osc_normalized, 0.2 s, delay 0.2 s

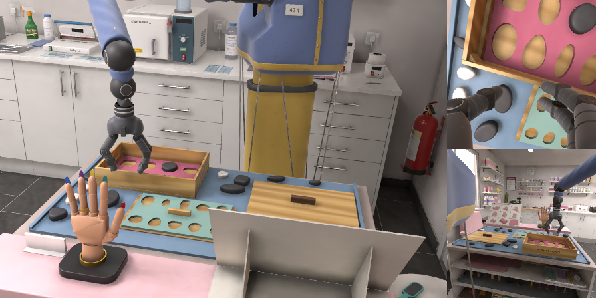R 601 -664 951, 0 1 -100, 3 100 1, 64, tips 0 -44 176, 15 43 178, -15 42 178. Base. Camera 1942 -504 1629, -90 10 -42, 9 99 5

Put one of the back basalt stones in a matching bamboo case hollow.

[0.122, -0.110, -0.117, 0.000, 0.000, 0.000, 0.15, 0.000, 0.000, 0.000, 0.000, 0.000, 0.000, 0.000, 0.000, 0.000, 0.000, 0.000, 0.000]
